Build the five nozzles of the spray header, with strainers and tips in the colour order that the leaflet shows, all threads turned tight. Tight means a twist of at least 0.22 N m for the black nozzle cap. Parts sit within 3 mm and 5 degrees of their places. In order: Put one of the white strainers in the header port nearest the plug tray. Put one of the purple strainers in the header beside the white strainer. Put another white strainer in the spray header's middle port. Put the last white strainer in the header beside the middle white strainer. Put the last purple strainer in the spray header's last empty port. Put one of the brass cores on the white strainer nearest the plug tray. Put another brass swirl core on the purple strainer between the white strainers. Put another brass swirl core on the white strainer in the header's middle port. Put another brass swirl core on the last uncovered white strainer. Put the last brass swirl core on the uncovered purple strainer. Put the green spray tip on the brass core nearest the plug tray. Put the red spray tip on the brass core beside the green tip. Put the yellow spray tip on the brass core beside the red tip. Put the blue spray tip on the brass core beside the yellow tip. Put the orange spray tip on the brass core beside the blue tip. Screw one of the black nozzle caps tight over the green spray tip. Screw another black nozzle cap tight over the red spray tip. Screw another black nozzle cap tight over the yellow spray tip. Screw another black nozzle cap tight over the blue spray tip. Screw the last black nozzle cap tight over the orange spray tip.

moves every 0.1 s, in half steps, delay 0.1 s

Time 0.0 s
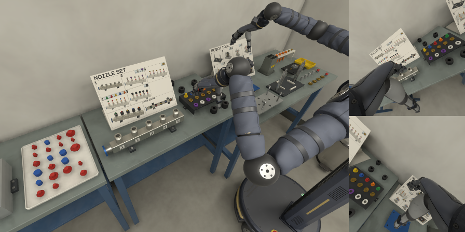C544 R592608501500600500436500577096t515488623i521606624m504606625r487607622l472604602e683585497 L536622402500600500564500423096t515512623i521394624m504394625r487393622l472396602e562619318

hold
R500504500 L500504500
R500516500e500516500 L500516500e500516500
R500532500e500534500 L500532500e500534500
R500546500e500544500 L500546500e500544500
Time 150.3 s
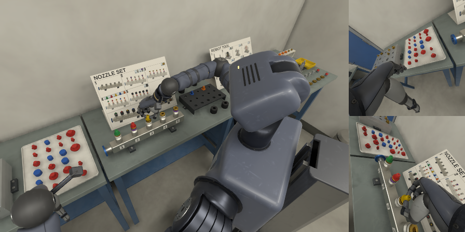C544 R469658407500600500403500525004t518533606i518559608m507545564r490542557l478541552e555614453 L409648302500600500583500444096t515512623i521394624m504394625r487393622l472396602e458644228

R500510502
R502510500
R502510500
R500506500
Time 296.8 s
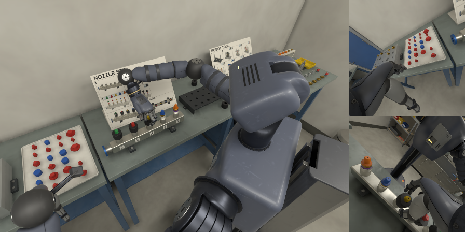C544 R469658407500600500571500430049t515515625i523579626m506578626r490540566l478539559e524606435 L409648302500600500583500444096t515512623i521394624m504394625r487393622l472396602e458644228

R500500500500502500500t500505500i500494500m500494500
Rt500505500
R502502500500502500500t500505500i500493500m500494500
R502500500500502500500t500504500i500493500m500494500
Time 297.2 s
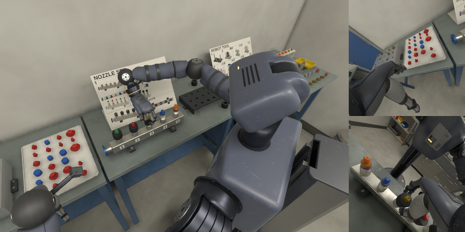C544 R469658406500600500570500429038t515520625i524573626m506572626r490540566l478539559e524607436 L409648302500600500583500444096t515512623i521394624m504394625r487393622l472396602e458644228

R500500500500502500500t500504500i500496500m500494500
R500500500500504500500t501507499i500496499m500497499
R500500502500508500500t501515497i499493498m500494497r500500497l500500498
R500500502500526500500t502521495i499490497m500491496l501500497e512492512
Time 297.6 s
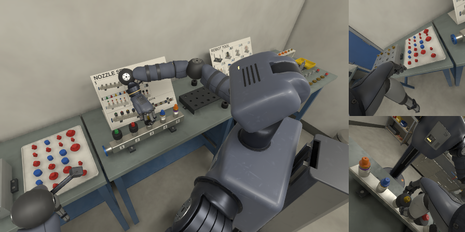C544 R469658406500600500568500427035t514521625i524571626m506570626r490540565l478539559e525607436 L409648302500600500583500444096t515512623i521394624m504394625r487393622l472396602e458644228

R500500500500548500500r500500497
R500500500500574500500t503521494i498488497m500488496r500500497l501501498
R500500502500596500500t503521495r500500497l501501498e574498548
R500500502500608500500l500500498
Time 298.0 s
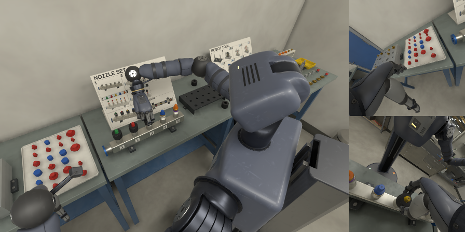C544 R468659406501600501524500403033t515522624i524570626m507570625r490540561l479540555e535606443 L409648302500600500583500444096t515512623i521394624m504394625r487393622l472396602e458644228

R502500502500610502500r500500497l500500498e595482545
R502500502500610502500
R502500502500606502500r500501497l500501498e581462523
R502500500498596502500
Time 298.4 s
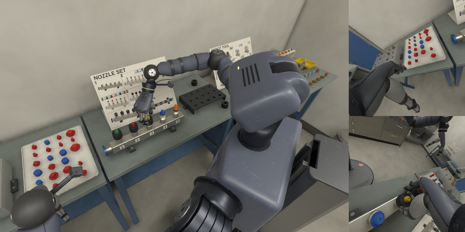C544 R468659406501600501447501415033t514522624i524570626m507570625r490540559l479540553e553601451 L409648302500600500583500444096t515512623i521394624m504394625r487393622l472396602e458644228

R502500500500584502500e540436497
R502500502500574500500r499501499l500501499 L500500502
R502500500500566500500e509422478 L500500500
R502500500500562500500e499430476
